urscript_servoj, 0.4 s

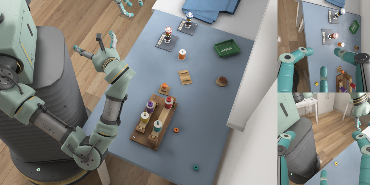R joints 61 38 -26 116 -89 106 -126, 359 -83 339, -31 83 -47, 90 10 -42, 140, tips 0 -78 147, 68 39 147, -68 39 147. L joints 102 55 -93 126 -142 98 43, 520 249 229, 55 1 -84, 84 -1 55, 54, tips 0 35 147, 30 -17 147, -30 -18 147. Torso joints 323. Camera 431 -798 1184, 6 53 -85, 99 -11 0
servoj([1.0581, 0.6562, -0.4624, 2.0177, -1.5465, 1.8560, -2.1907]) # right
rq_move(3) # right
set_thumb([0.000, -0.078, 0.147]) # right
set_index([0.068, 0.039, 0.147]) # right
set_middle([-0.068, 0.039, 0.147]) # right
servoj([1.7851, 0.9651, -1.6212, 2.2043, -2.4763, 1.7046, 0.7477]) # left
rq_move(158) # left
set_thumb([0.000, 0.035, 0.147]) # left
set_index([0.030, -0.017, 0.147]) # left
set_middle([-0.030, -0.018, 0.147]) # left
set_torso([0.323])

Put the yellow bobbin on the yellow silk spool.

servoj([1.1046, 0.6061, -0.6103, 2.0141, -1.7260, 1.8285, -1.8466]) # right
rq_move(60) # right
set_thumb([0.000, -0.064, 0.147]) # right
set_index([0.052, 0.030, 0.147]) # right
set_middle([-0.052, 0.030, 0.147]) # right
rq_move(157) # left
set_middle([-0.031, -0.018, 0.147]) # left
